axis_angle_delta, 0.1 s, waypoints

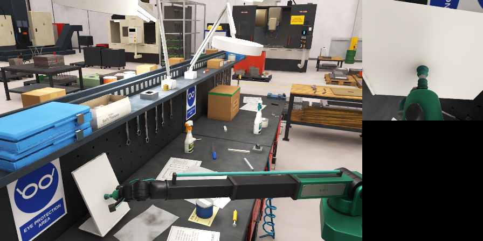R 1039 613 137, 92 0 -39, 37 34 87, 0. Camera 338 1439 837, 37 -87 -32, -92 -39 1

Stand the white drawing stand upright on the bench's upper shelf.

position: -6.1 -3.7 2.6; rotation: 0.28 0.92 -0.26 0.8
